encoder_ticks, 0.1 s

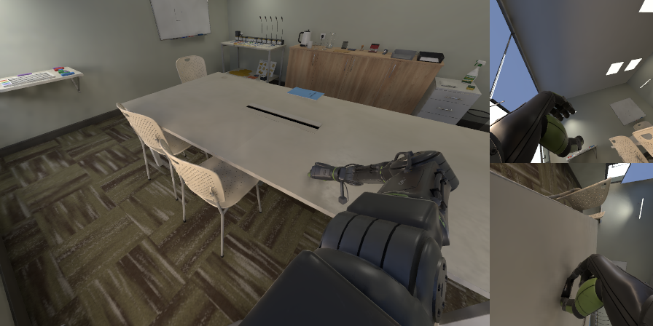R joints -31 81 -22 57 43 29 -7, 306 -749 762, 37 -61 -70, 86 52 0, 21, tips 14 21 124, 15 69 125, 6 44 68, -10 40 60, -21 40 55. L joints -43 12 -1 127 -13 36 29, 315 150 953, 89 -42 -19, -21 0 -98, 44, tips 15 -17 124, 21 -76 126, 4 -76 125, -13 -77 121, -28 -79 109. Torso joints 423. Base. Head -43 41. Camera 80 -59 1401, 55 -51 -66, -68 -73 0
1696,2964,1800,2691,2533,2377,1966,21,14,21,124,15,69,125,6,44,68,-10,40,60,-21,40,55,1557,2187,2032,3491,1901,2452,2377,44,15,-17,124,21,-76,126,4,-76,125,-13,-77,121,-28,-79,109,423,0,0,2048,1560,2517

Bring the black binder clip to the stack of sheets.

1689,2967,1804,2695,2539,2376,1962,4,17,47,117,19,44,116,6,44,65,-10,40,58,-21,40,53,1557,2187,2032,3491,1901,2452,2377,45,14,-17,124,21,-77,126,4,-76,125,-13,-77,121,-28,-79,109,423,0,0,2048,1561,2517
